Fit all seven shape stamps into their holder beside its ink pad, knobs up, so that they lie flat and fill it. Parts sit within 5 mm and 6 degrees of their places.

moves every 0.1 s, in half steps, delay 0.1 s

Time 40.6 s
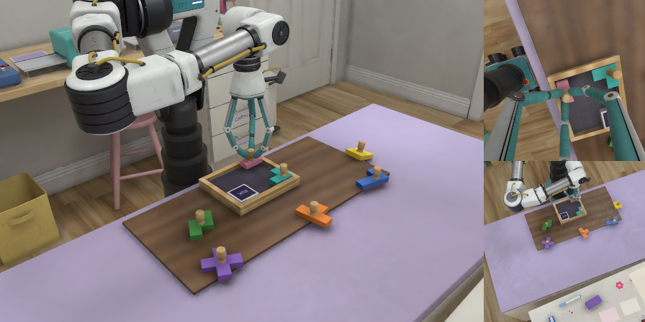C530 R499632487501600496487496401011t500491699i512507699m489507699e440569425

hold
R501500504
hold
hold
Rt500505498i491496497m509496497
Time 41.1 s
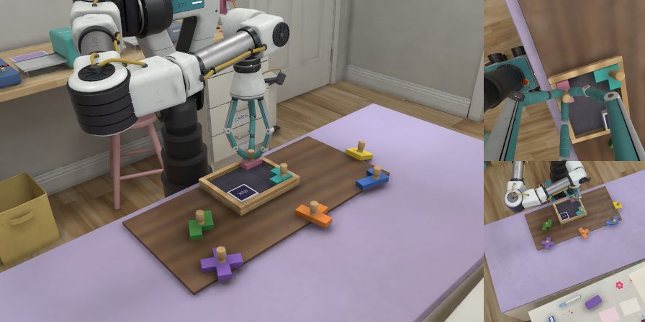C530 R499633488501600496487496401014t500490699i513508699m488508699e440569425

R500498503t500499500i500499500m500499500
Ri501500500m499500500
R500494503t500498500i501501500m499501500
R500474503t500498500i501501500m499501500
R504450502t500497500i502501500m498501500
R523434497t500493500i504502500m496502500
R551434490i503501500m497501500
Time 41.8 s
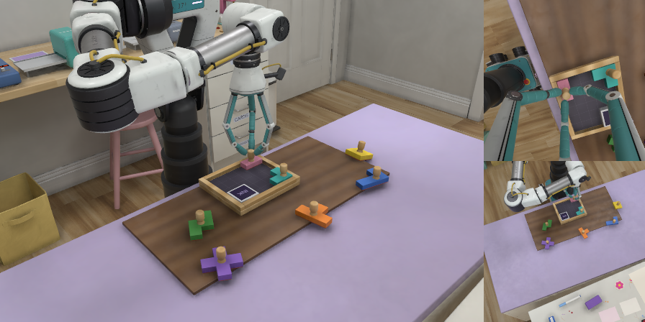C530 R500627487501600496487496401021t500485699i515510699m485509699e441566425

R590452481501502502500i501500500
R624472471t500498501
R644492465503504500500
R655504462
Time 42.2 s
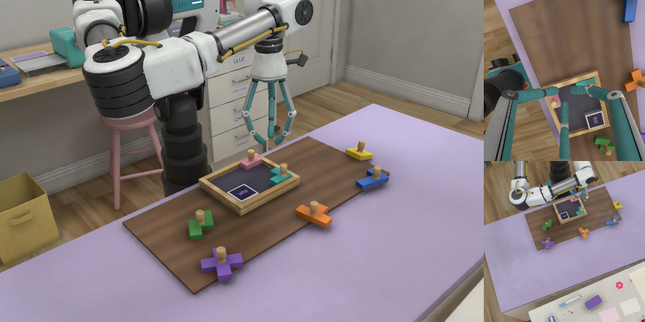C530 R516621483500600497486497401026t500481700i517510699m483510699e451562428

R656512460502504499500
R656516460502504499500
R656520460502504499500
R656522460
